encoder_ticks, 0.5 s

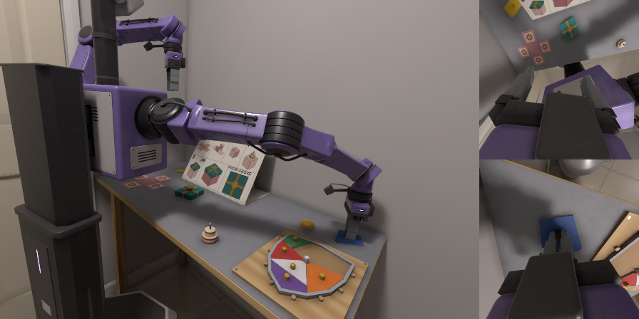R joints 134 86 19 58 -49 -82 68, 357 -731 20, 0 0 -100, -98 -21 0, 11. L joints 155 15 79 95 11 -116 76, 295 -22 441, 0 0 -100, -61 -79 0, 94. Torso joints 686. Base. Camera -387 -677 399, 87 43 -24, 46 -88 8
3570,3029,2267,2706,1488,1120,2821,11,3807,2224,2945,3129,2168,731,2914,94,686,0,0,2048

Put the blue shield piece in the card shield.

3651,3291,2584,2882,1260,775,3074,0,3807,2224,2945,3130,2168,731,2915,94,686,0,0,2048
